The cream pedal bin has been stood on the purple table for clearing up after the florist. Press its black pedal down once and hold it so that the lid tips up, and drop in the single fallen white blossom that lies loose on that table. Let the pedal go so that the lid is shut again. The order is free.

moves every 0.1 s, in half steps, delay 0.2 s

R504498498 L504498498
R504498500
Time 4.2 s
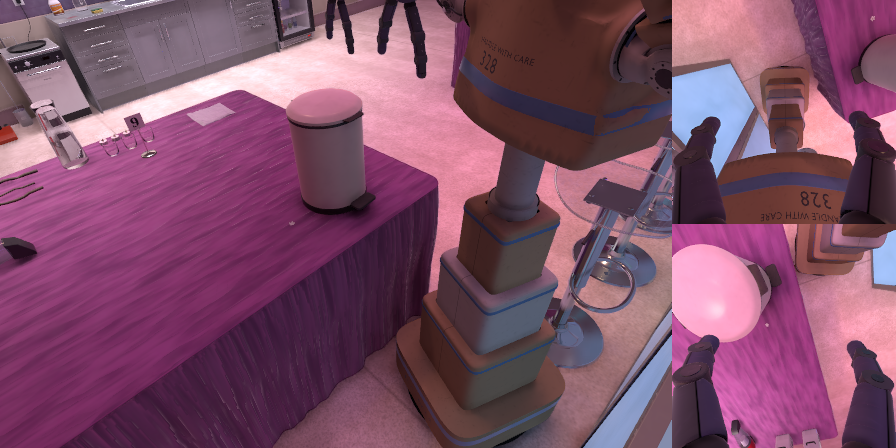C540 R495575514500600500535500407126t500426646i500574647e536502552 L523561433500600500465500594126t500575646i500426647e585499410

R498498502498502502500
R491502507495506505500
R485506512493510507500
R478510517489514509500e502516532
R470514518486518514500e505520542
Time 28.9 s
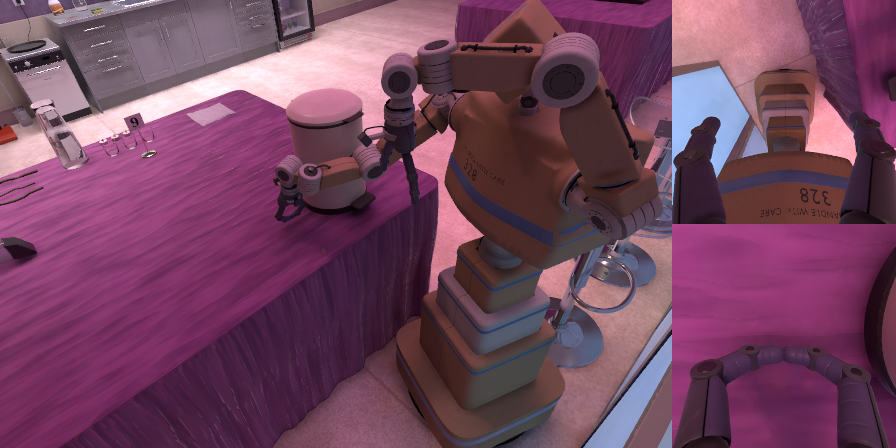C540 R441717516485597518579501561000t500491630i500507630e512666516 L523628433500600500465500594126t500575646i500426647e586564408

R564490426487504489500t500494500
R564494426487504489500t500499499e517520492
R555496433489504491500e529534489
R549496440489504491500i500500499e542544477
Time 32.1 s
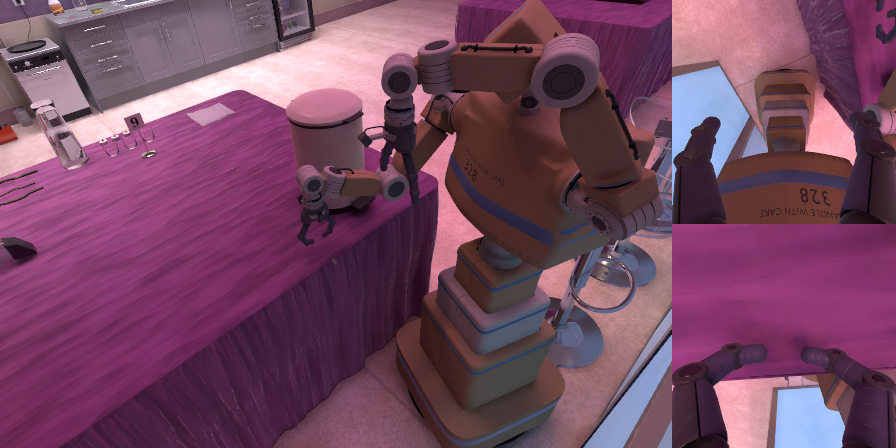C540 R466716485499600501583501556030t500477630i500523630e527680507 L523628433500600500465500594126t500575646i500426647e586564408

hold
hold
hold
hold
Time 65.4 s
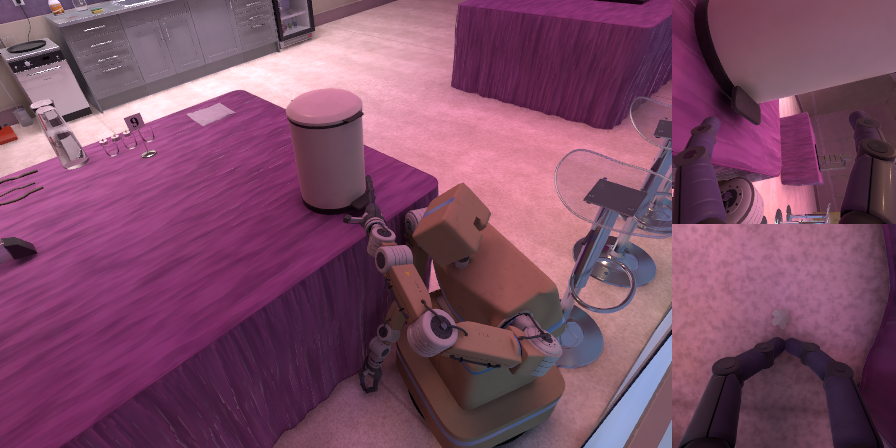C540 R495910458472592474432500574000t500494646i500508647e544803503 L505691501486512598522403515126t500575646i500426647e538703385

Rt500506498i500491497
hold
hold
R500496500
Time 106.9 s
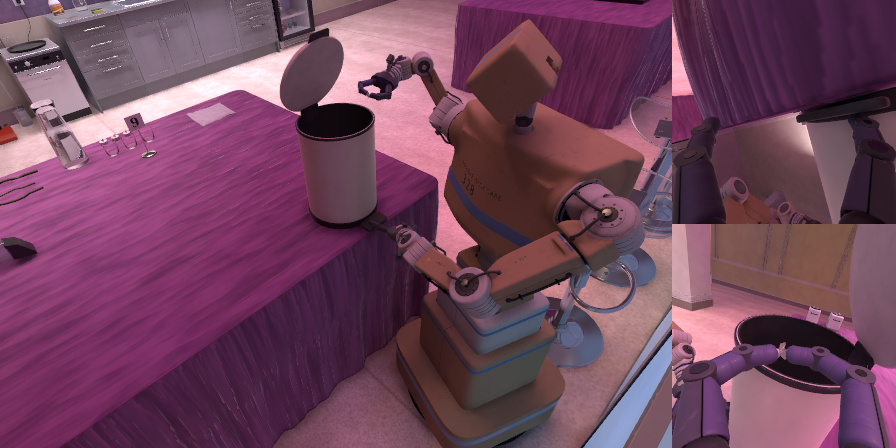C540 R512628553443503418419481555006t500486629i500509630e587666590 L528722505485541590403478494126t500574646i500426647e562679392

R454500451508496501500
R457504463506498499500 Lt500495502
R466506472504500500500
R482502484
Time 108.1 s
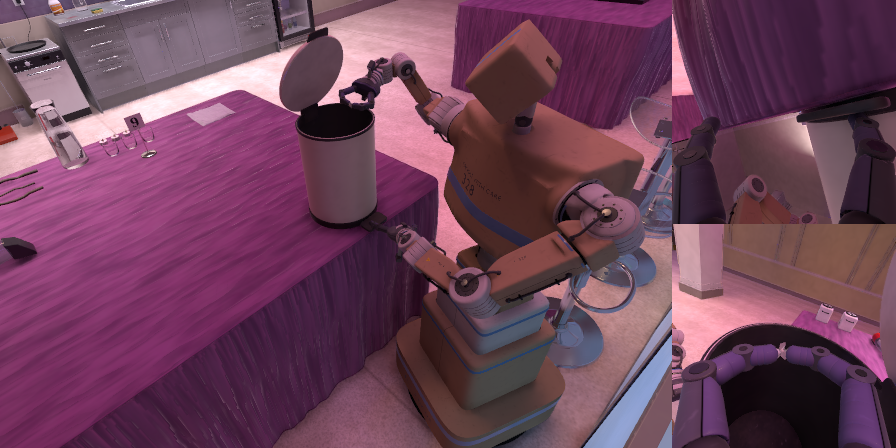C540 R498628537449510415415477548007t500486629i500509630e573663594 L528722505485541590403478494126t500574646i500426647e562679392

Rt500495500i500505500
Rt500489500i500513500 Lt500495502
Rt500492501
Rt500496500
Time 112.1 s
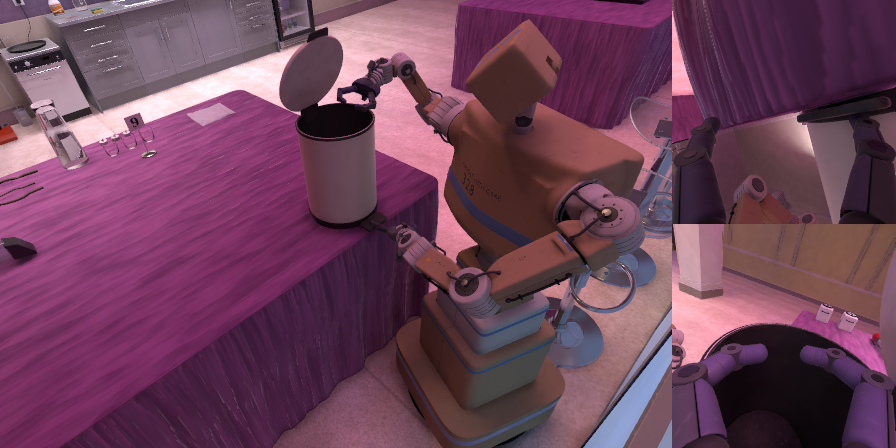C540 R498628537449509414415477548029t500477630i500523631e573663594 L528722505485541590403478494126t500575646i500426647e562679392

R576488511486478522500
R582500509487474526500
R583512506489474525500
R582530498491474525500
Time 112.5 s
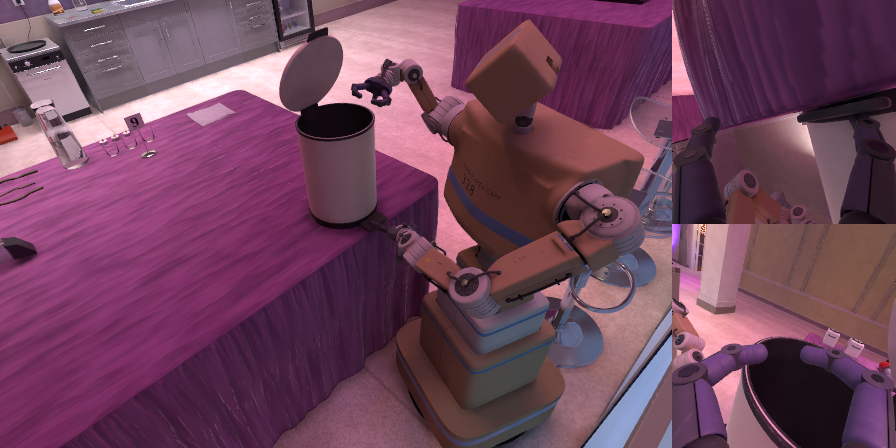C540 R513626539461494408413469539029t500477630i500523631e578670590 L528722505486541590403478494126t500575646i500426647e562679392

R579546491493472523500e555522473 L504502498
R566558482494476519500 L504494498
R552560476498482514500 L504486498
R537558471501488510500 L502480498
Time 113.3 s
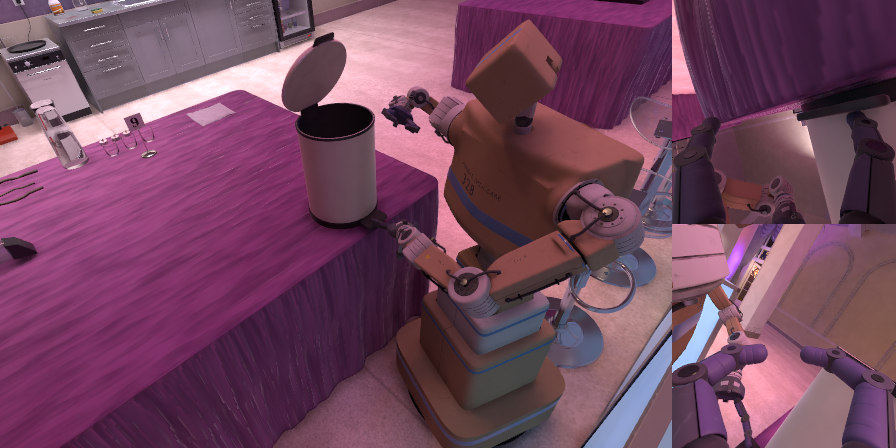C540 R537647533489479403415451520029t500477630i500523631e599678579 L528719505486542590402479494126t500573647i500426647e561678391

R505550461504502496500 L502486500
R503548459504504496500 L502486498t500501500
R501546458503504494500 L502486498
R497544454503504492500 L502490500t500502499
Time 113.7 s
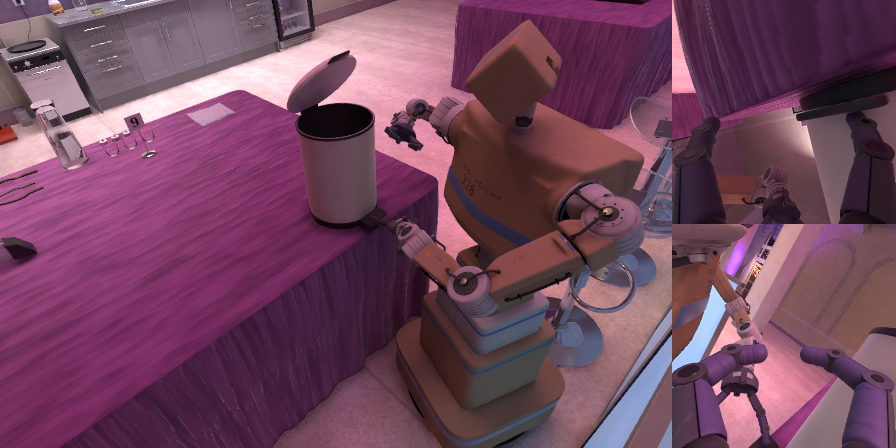C540 R538657526489480403414452519029t500477630i500523631e604678577 L528716505486542590402480494126t500572647i500426647e560677391

R493544457503506492500 L502492500
R491544455503510492500 L502492500
R489542455503510490500 L502490498
R487540455503510488500 L504488500
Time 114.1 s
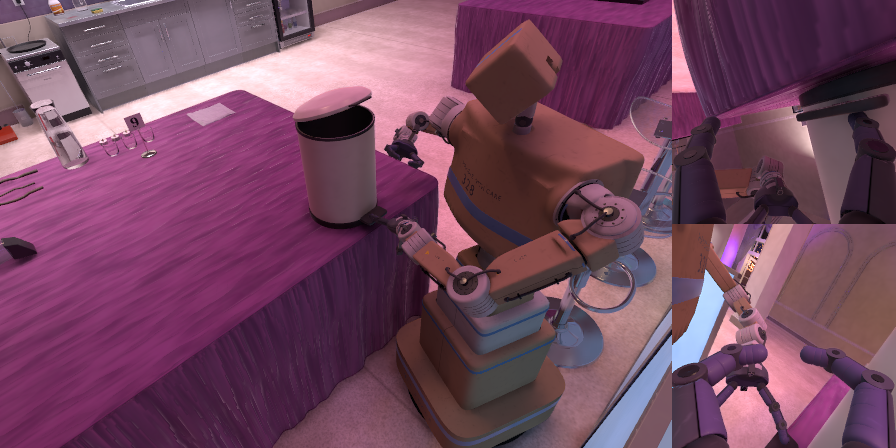C540 R537669515484482403412457523029t500477630i500523631e606681573 L528714505486542590402480494126t500574646i500426647e559676391

R485540455503512488500 L504484498
R483538456502514486500 L503474490
R479536456502514486500 L503464475500496500500
R477536456504516485500 L506462447500492500500e499484444
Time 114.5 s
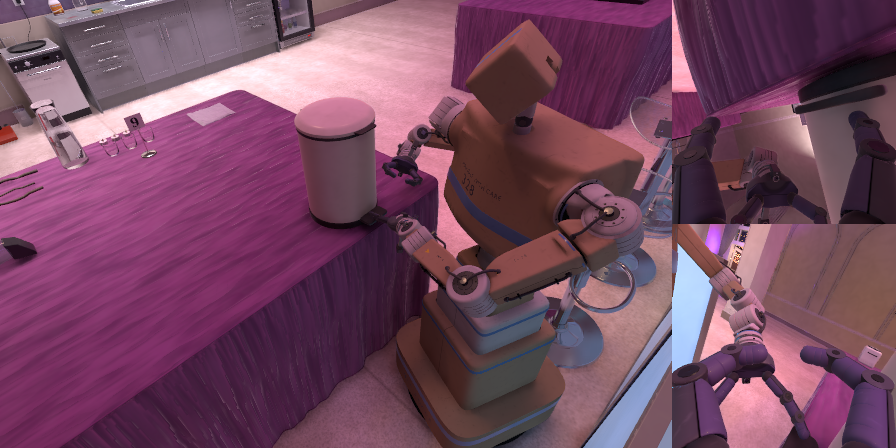C540 R533679505474484405411465530029t500477630i500523631e608687565 L528712504486542590402480494126t500574646i500426647e559675390

R475536459504516485500 L509466418500490500500
R473534461504516485500 L511466404500488500500
R474532465504516485500 L510466400500486500500
R472530469504518483500 L510466398500486500500
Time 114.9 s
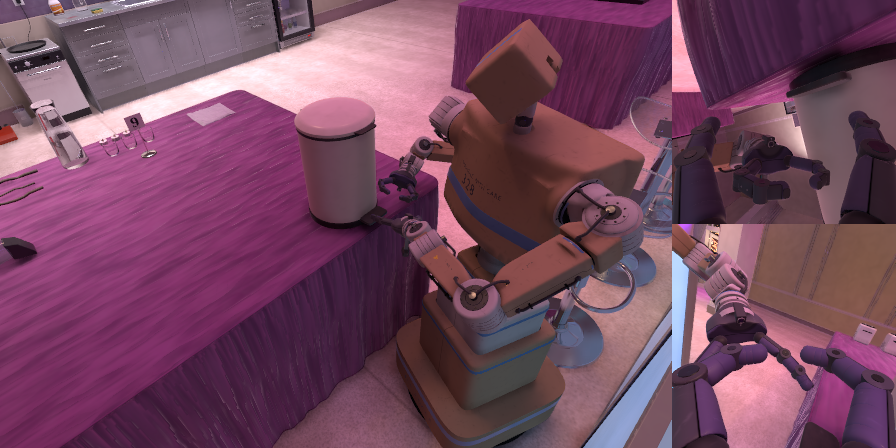C540 R527688496462489408412474540029t500477630i500523631e609692556 L529704490480542588403480488126t500574646i500426647e559672378

R470528471504518483500 L510464394500486500500
R471528475504518485500 L510464394500486500500
R471526477505518487500 L510466398502486500500
R472522481505516487500 L510466398502486500500
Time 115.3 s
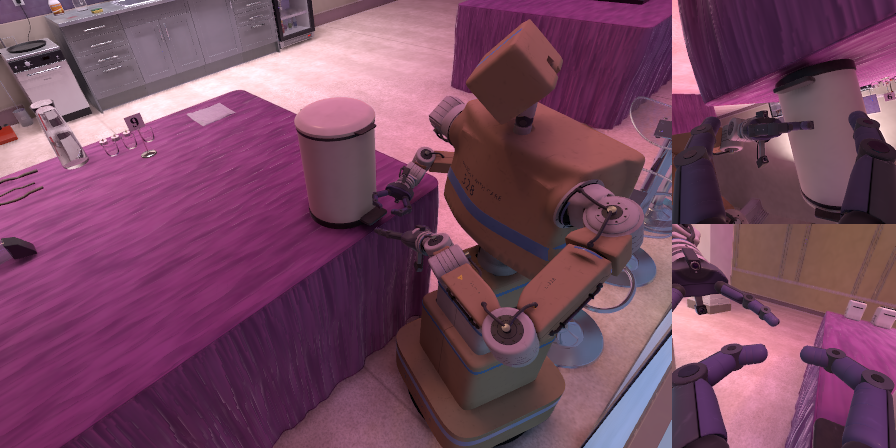C540 R519695489449496414415484550029t500477630i500523631e609696546 L531697468470543585405479477126t500574646i500426647e567669357

R476518485505514489500 L509466404502488500500e562460426
R487510491503508494500 L507472423500490500500e554464441
L505480443500492500500
L503488471
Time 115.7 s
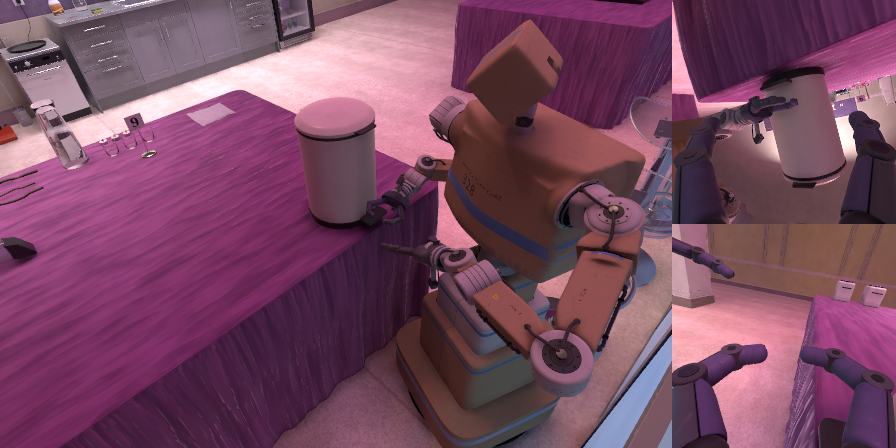C540 R513700485440503420420489559029t500477630i500523631e609699538 L532690446461542582408480467126t500574646i500426647e580662339

L501496494
hold
hold
hold
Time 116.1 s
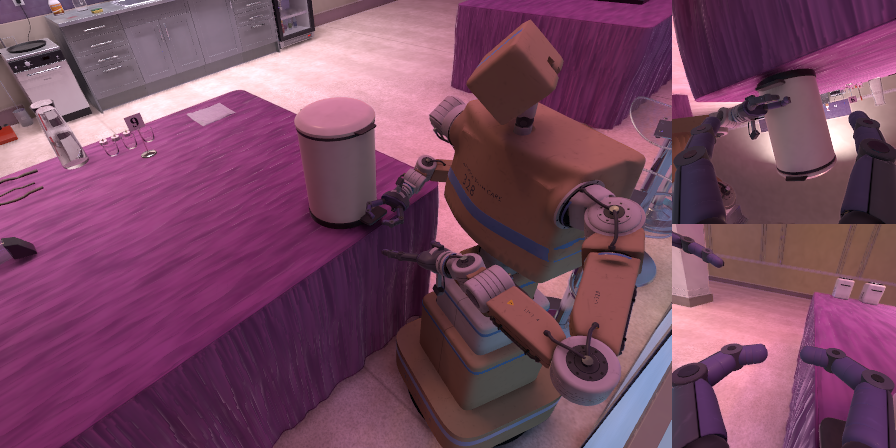C540 R513700485440504420420489560029t500477630i500523631e609699537 L533688440459542581409480464126t500574646i500426647e586659334

hold
R500498502
R498498504 L500498502
hold
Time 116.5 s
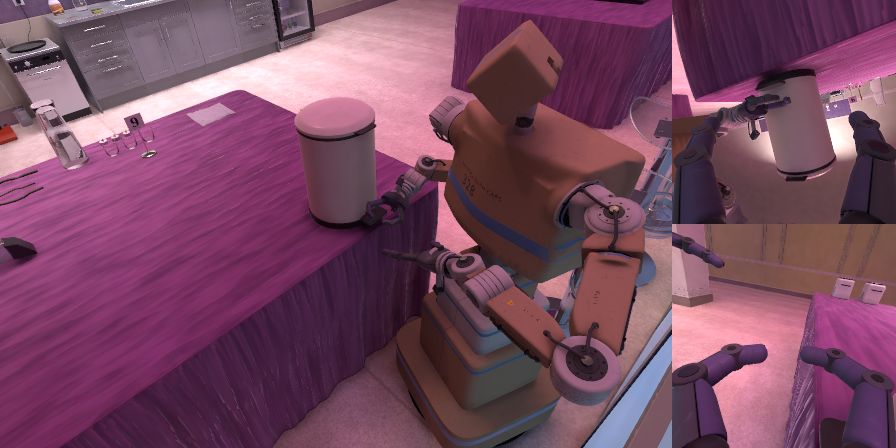C540 R513700485440504420420489560029t500477630i500523631e609699537 L533688440459542581409480464126t500574646i500426647e586659334

hold
hold
hold
hold
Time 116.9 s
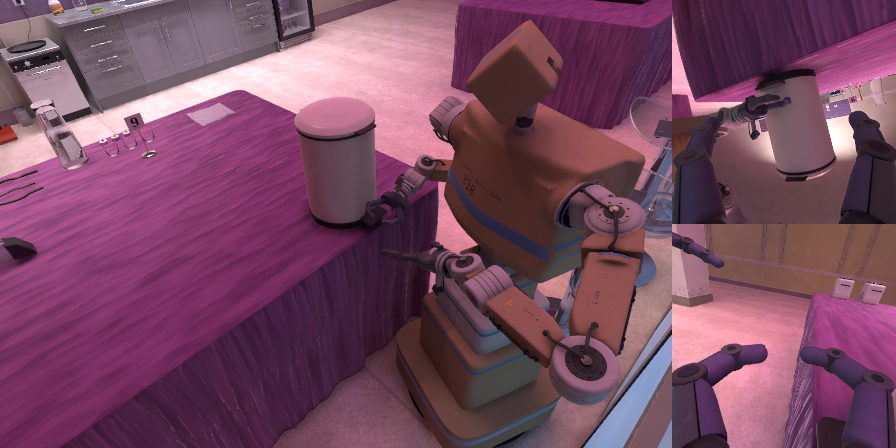C540 R513700485440504420420489560029t500477630i500523631e609699538 L532688440459542581409480464126t500574646i500426647e586659334

hold
hold
hold
hold
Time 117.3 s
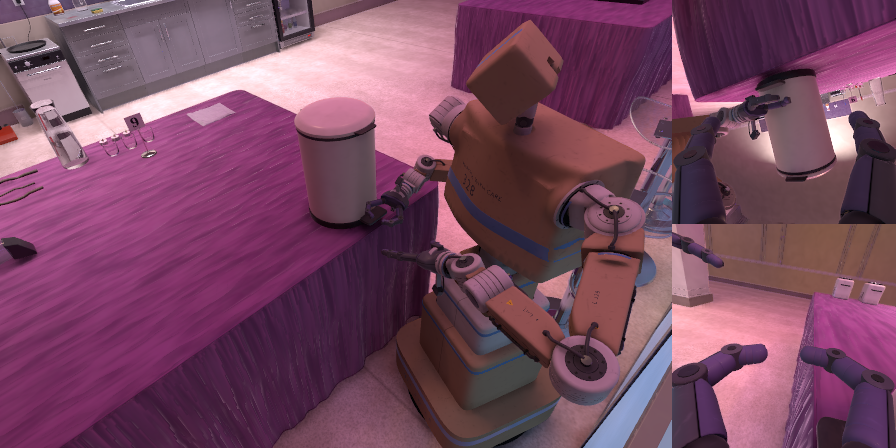C540 R513700485440504420420489560029t500477630i500523631e609699538 L532688440459542581409480465126t500574646i500426647e586659334

hold
hold
hold
hold
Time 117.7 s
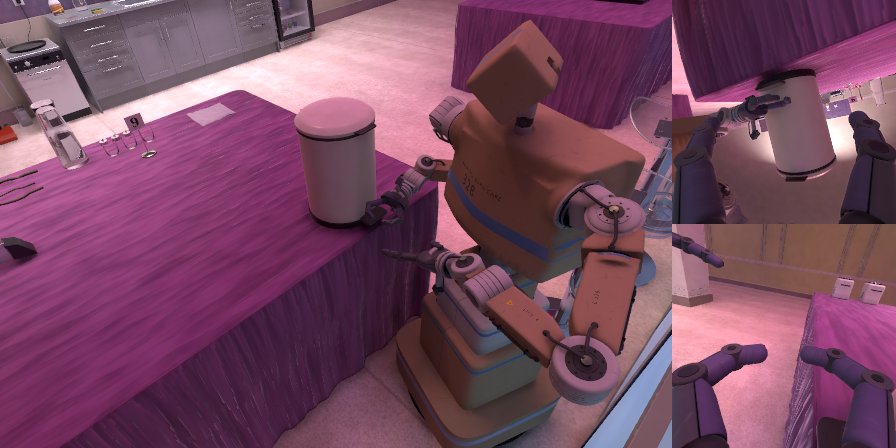C540 R513700485440504420420489560029t500477630i500523631e609699538 L532688440459542581409480465126t500574646i500426647e586659334

hold
hold
hold
hold
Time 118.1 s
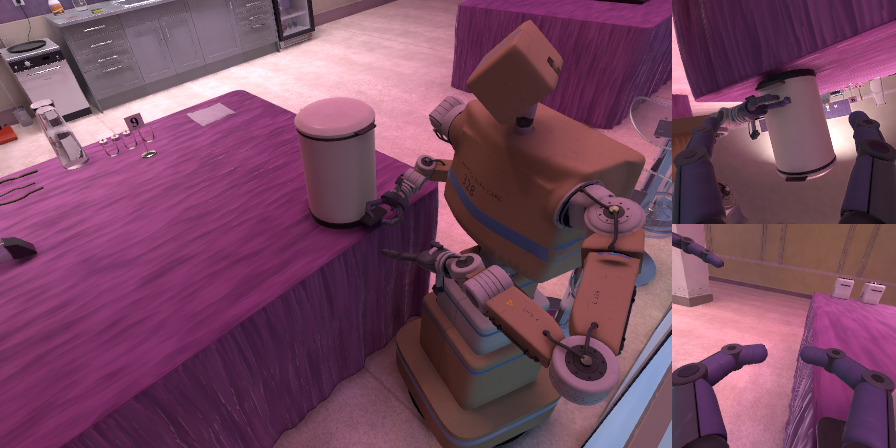C540 R513700485440504420420489560029t500477630i500523631e609699538 L532688440459542581409480464126t500574646i500426647e586659334

hold
hold
hold
hold
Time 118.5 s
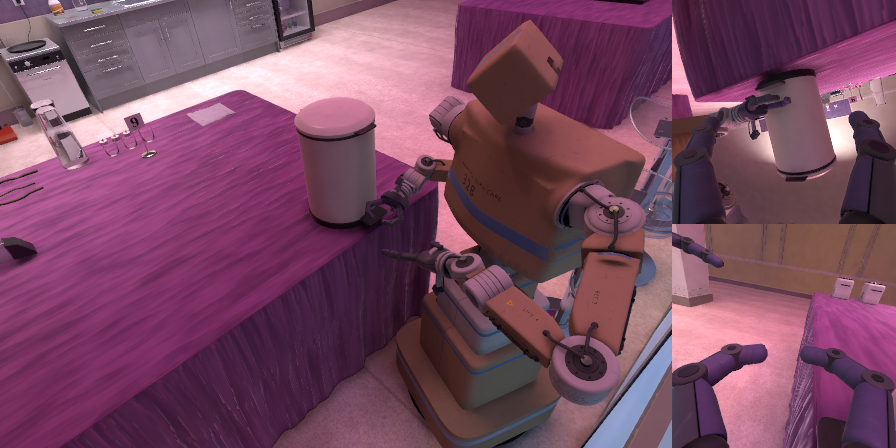C540 R513700485440504420420489560029t500477630i500523631e609699538 L532688440459542581409480464126t500574646i500426647e586659334

hold
hold
hold
hold
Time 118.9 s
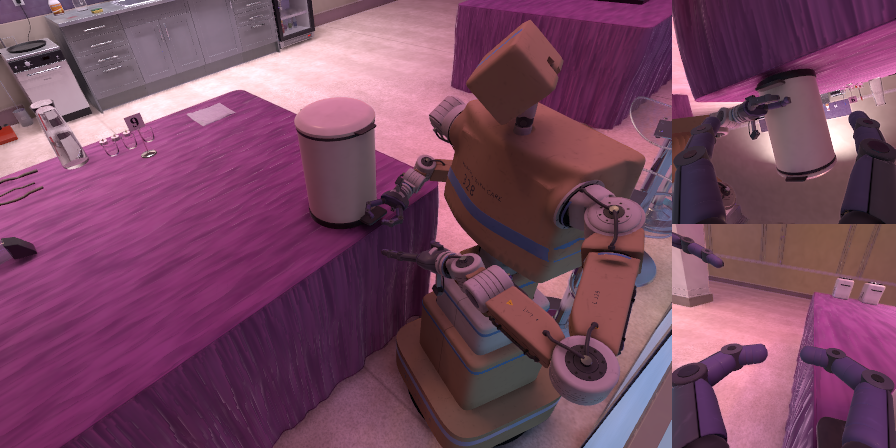C540 R513700485440504420420489560029t500477630i500523631e609699538 L532688440459542581409480465126t500574646i500426647e586659334

hold
hold
hold
hold
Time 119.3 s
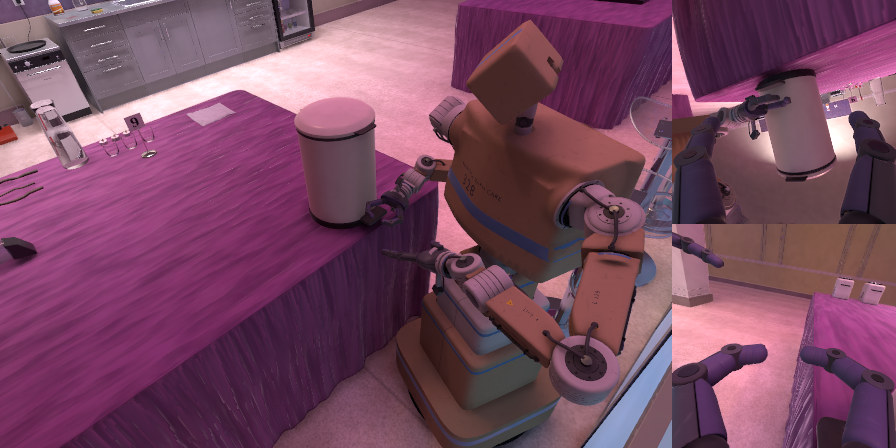C540 R513700485440504420420489560029t500477630i500523631e609699538 L532688440459542581409480464126t500574646i500426647e586659334

hold
hold
R493498511
R484500520
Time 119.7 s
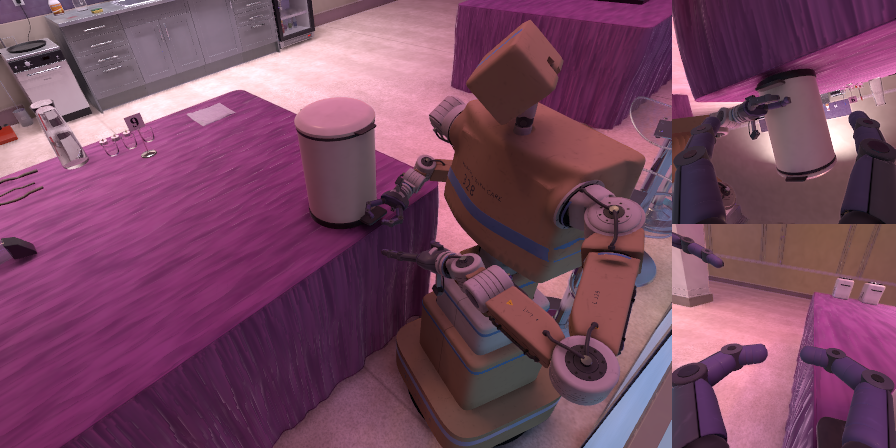C540 R513700485440504420420489560029t500477630i500523631e609699538 L532688440459542581409480464126t500574646i500426647e586659334

R479500525
R481498528
R484498532500502500500e484504514
R484498538500504502500
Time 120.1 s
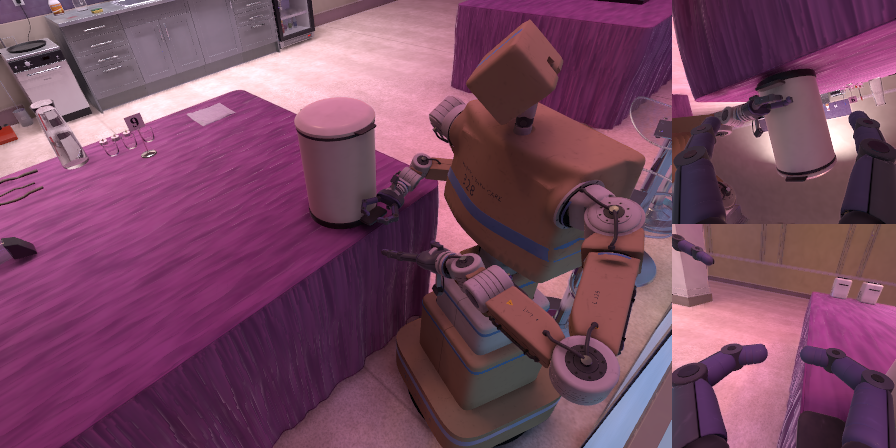C540 R509701490440504420420489559029t500477630i500523631e605700541 L532688440459542581409480464126t500574646i500426647e586659334

R481498545500506500500 L502498502
R483498546502506500500i500504500
R485498546502506500500
R485498546500506500500i500505500
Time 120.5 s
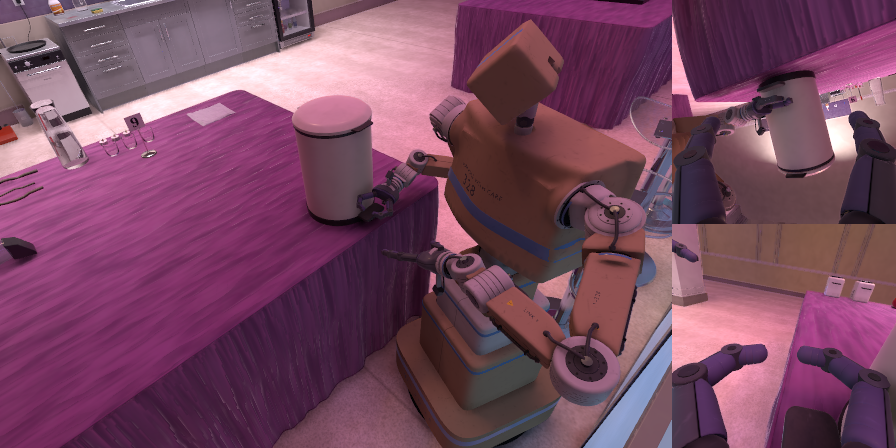C540 R505701497438504422422489562026t500477630i500520630e603701545 L532688440459542581409480464126t500574646i500426647e586659334

R483498546500506502500
R483498546500506502500i500505500
R485498544i500506500
R486498538502504500500
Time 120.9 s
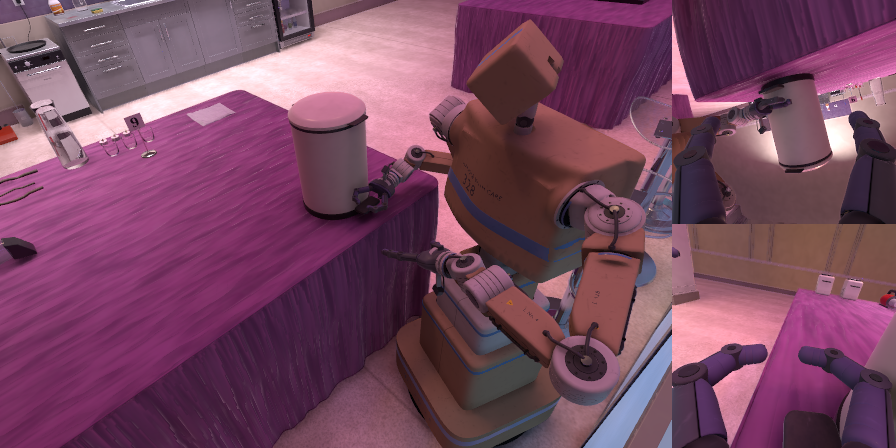C540 R502701505435504424424489564028t500477630i500521630e601700549 L532688440459542581409480464126t500574646i500426647e586659334

R491498525i500505501
hold
hold
Ri500502500
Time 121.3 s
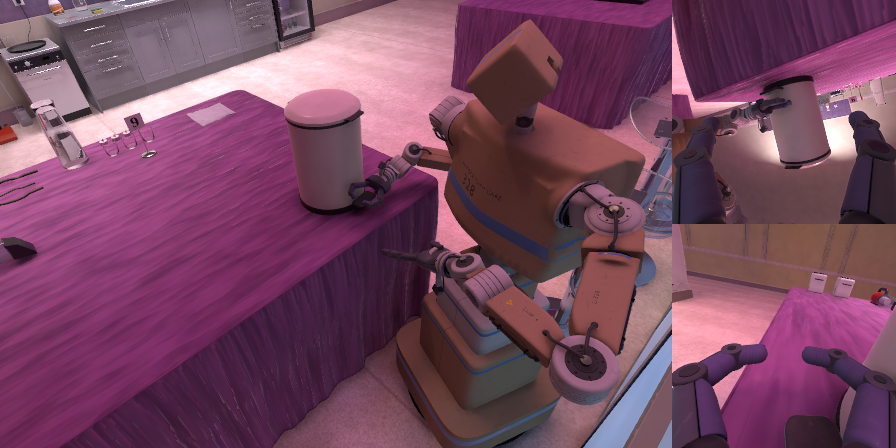C540 R499701513433505426426488566031t500477630i500524630e600699553 L532688441459542581409480464126t500574646i500426647e586659334

hold
Ri500501500
hold
hold
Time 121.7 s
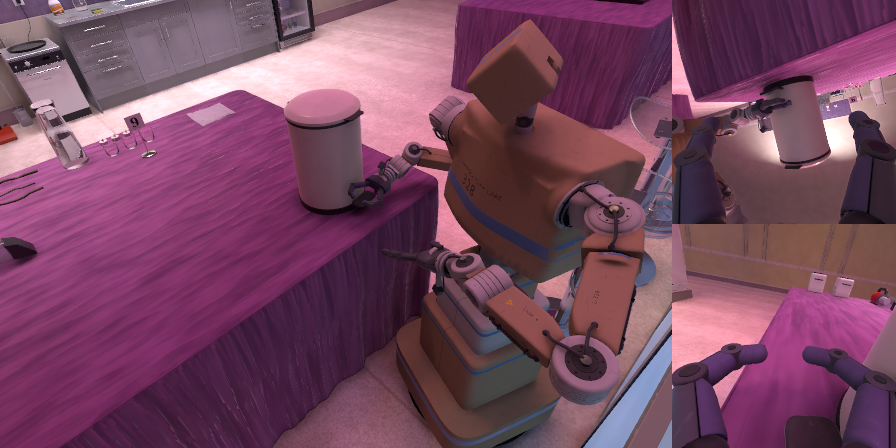C540 R499701513433505426426488567031t500477630i500525631e600699553 L532688441459542581409480464126t500574646i500426647e586659334

Ri500500501
hold
Ri500499500
hold
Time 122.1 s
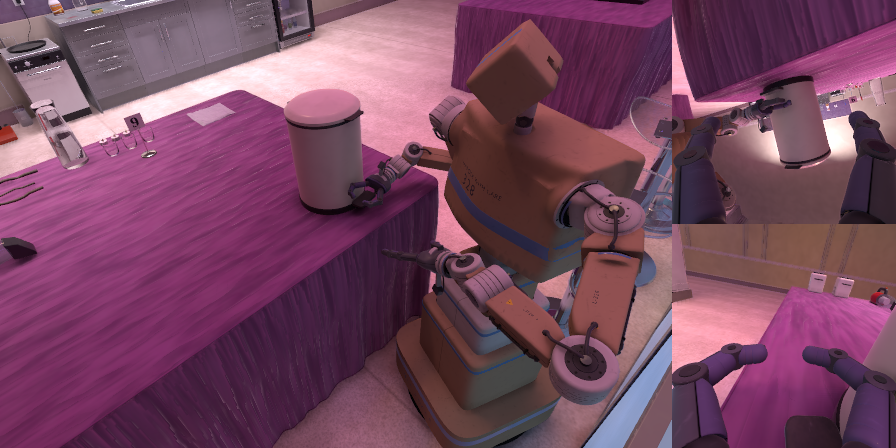C540 R499701513433505426426488567031t500477630i500525631e600699553 L532688441459542581409480464126t500574646i500426647e586659334

hold
Ri500499499
hold
Ri500499500
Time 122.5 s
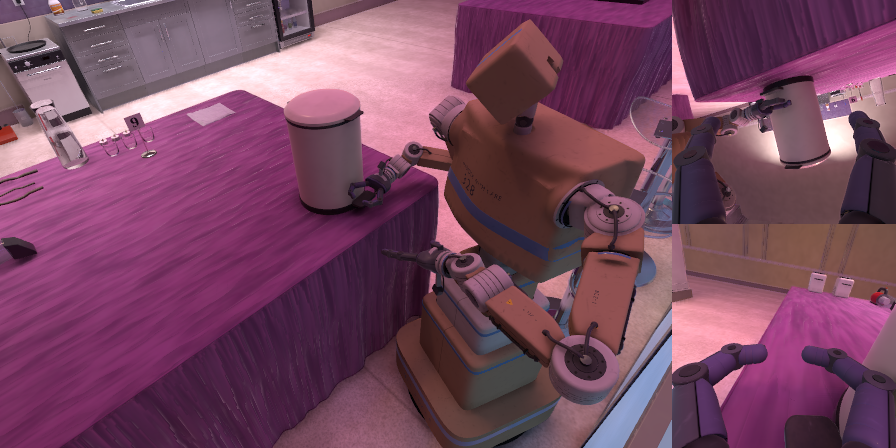C540 R499701513433505426426488566031t500477630i500524631e600699553 L532688441459542581409480464126t500574646i500426647e586659334

hold
hold
hold
hold
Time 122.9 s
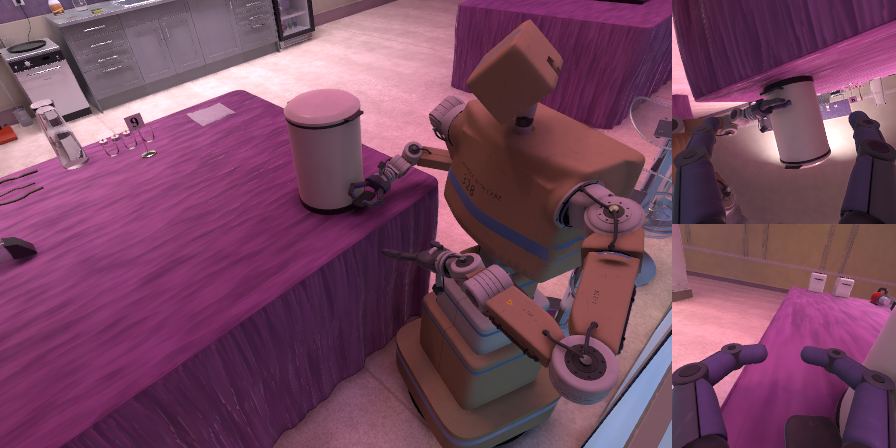C540 R499701513433505426426488566030t500477630i500523631e600699553 L532688441459542581409480464126t500574646i500426647e586659334

hold
hold
hold
hold
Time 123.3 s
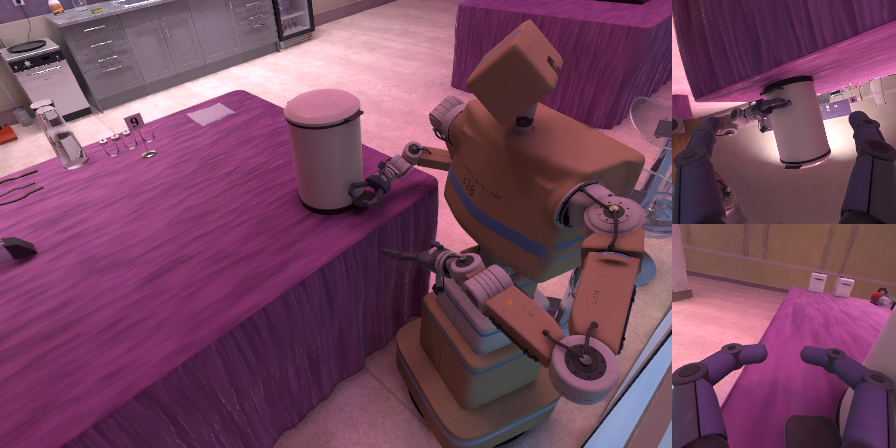C540 R499701513433505426426488566030t500477630i500523631e600699553 L532688441459542581409480464126t500574646i500426647e586659334

hold
hold
hold
hold
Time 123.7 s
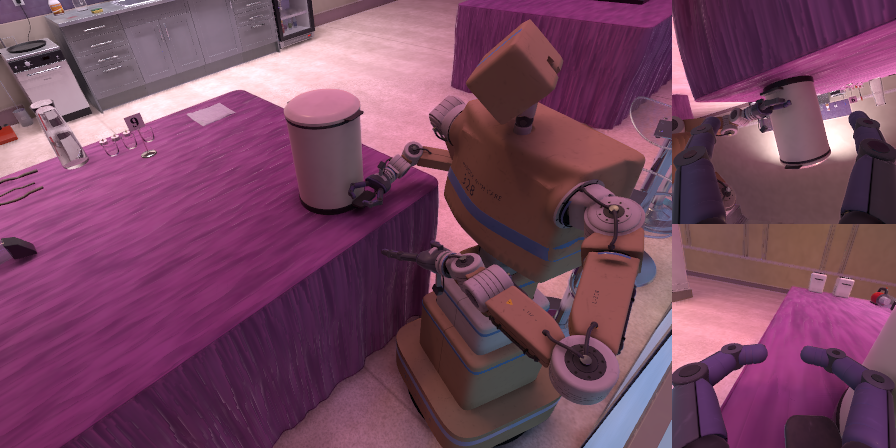C540 R499701513433505426426488566030t500477630i500523631e600699553 L532688441459542581409480464126t500574646i500426647e586659334

hold
hold
hold
hold
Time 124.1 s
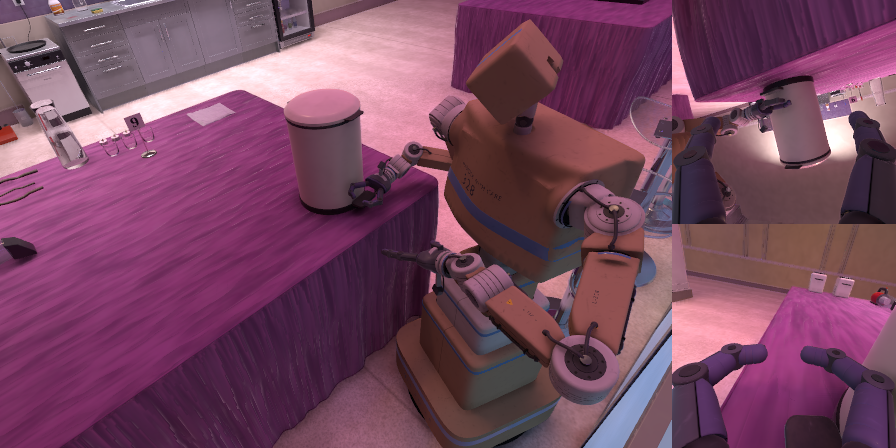C540 R499701513433505426426488566030t500477630i500523631e600699553 L532688441459542581409480464126t500574646i500426647e586659334

R511496487t500496500i500504500
R521494471t500489504i500516509
R524492463t500483512i500527516
R521490459500498500500t500470515i500530513
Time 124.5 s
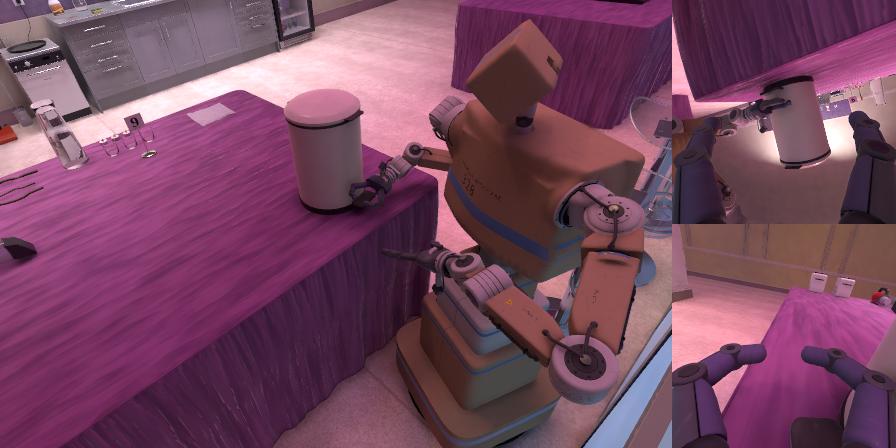C540 R500701511433505426426488566034t500475630i500525631e600699552 L532688441459542581409480465126t500574646i500426647e586659334

R522488449498494500500t500466511i500536506
R525484441498492500500t500473505
R527480436500492500500t500483501e506508467
R527480434500492500500t500491499
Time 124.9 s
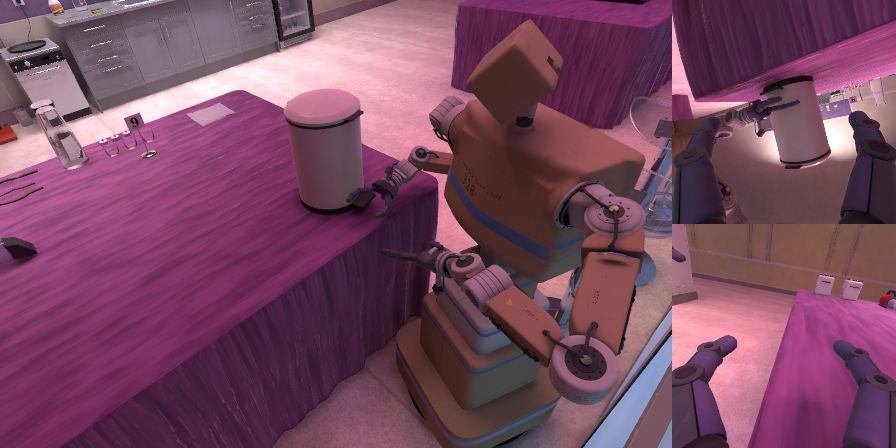C540 R505699502434504425425488565099t500444646i500559647e604699546 L532688441459542581409480464126t500574646i500426647e586659334

R522484445498492500500
R515488460498494500500
R510492481500496500500
hold
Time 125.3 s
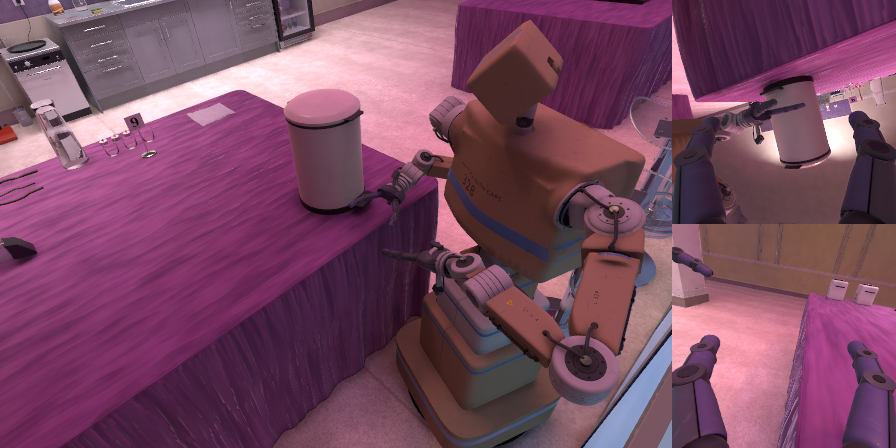C540 R510696489438504421422489561126t500426646i500574646e606700539 L532688440459542581409480464126t500574646i500426647e586659334

hold
hold
hold
hold
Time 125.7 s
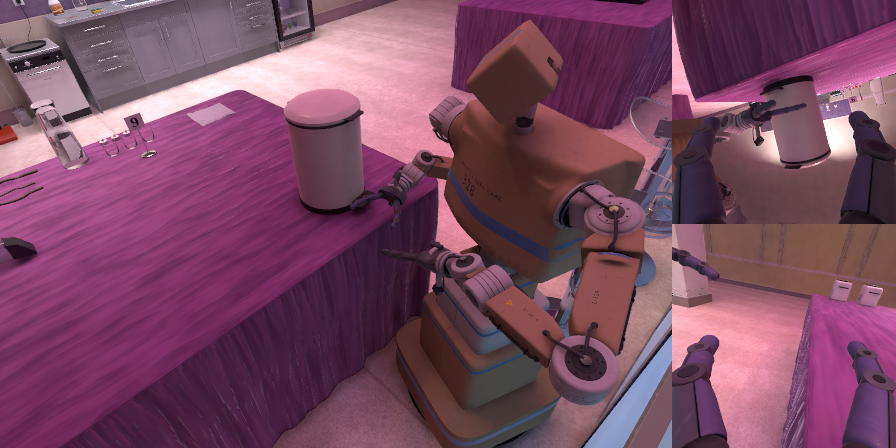C540 R511695486440504420421489560126t500426646i500574646e606701539 L532688441459542581409480465126t500574646i500426647e586659334

hold
R502498500
hold
hold
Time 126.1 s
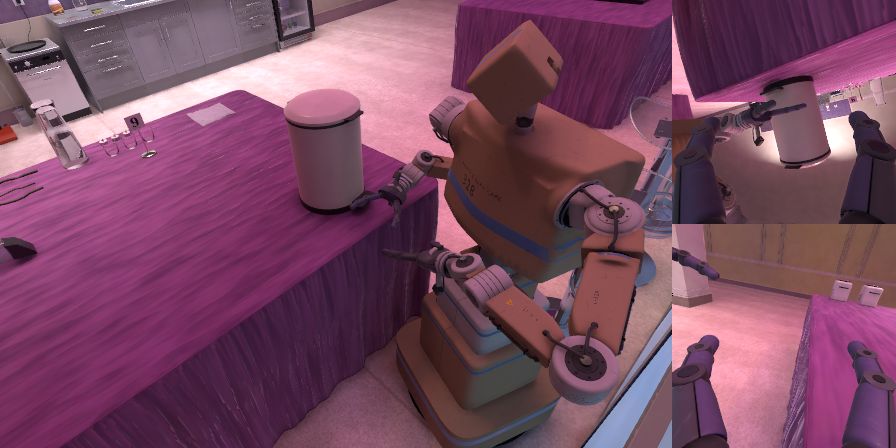C540 R511695486440504420420489560126t500426646i500574646e606701539 L532688440459542581409480464126t500574646i500426647e586659334

hold
hold
hold
hold
